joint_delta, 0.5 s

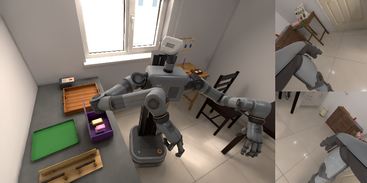R joints 59 62 -27 125 82 -86 29, 519 -102 348, -1 0 -100, 76 65 -1, 96, tips 17 -11 123, 29 104 124, 6 104 125, -13 40 67. L joints 2 61 21 130 72 -88 10, 483 357 253, 0 0 -100, -94 34 0, 96, tips 17 13 122, 29 -106 123, 6 -107 125, -18 -107 121. Torso joints 615. Base. Camera 795 -304 860, -78 11 -62, 8 99 9

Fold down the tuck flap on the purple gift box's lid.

R499502502501501500499500t500500500i500500500m500500500r500500500 L499499500502499501501500t500500500i500500500m500500500r500500500 B500500318
